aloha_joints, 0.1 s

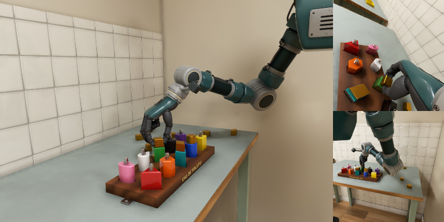R joints 28 10 -53 100 22 -70 11, 469 134 88, 1 2 -100, 69 72 2, 23, tips 15 27 124, 23 66 125, 7 66 125, -10 43 56, -22 42 50. Torso joints 845. Base. Camera 84 750 316, 49 -85 -18, -87 -49 -3
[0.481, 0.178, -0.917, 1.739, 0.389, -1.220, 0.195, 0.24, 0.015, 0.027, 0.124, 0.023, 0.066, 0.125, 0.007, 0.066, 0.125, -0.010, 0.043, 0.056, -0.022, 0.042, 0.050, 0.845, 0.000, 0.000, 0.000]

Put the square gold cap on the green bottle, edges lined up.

[0.480, 0.179, -0.918, 1.735, 0.389, -1.217, 0.193, 0.26, 0.015, 0.027, 0.124, 0.023, 0.067, 0.125, 0.007, 0.066, 0.125, -0.010, 0.043, 0.056, -0.021, 0.041, 0.051, 0.845, 0.000, 0.000, 0.000]
